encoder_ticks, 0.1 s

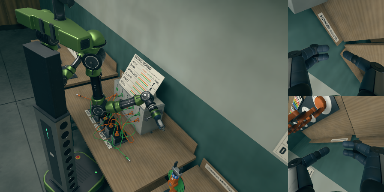R joints 58 -1 121 -57 -74 -103, 222 -698 365, 2 -62 -78, 68 58 -45, 29, tips 0 -24 129, 12 23 131, -12 23 130. L joints 5 -1 121 -15 -97 -58, 564 249 318, 70 -25 -67, -29 75 -59, 31, tips 0 24 130, 12 -23 131, -12 -23 130. Torso joints 825. Base. Camera -730 -1099 1359, 69 42 -59, 59 -80 11
2710,2040,3420,1397,1209,876,29,0,-24,129,12,23,131,-12,23,130,2109,2037,3424,1879,946,1391,31,0,24,130,12,-23,131,-12,-23,130,825,0,0,2048

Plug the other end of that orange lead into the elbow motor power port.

2707,2040,3421,1395,1207,877,29,0,-23,128,12,22,130,-12,23,130,2111,2039,3422,1880,947,1390,31,0,24,130,12,-23,131,-12,-24,130,825,-20,-51,2047
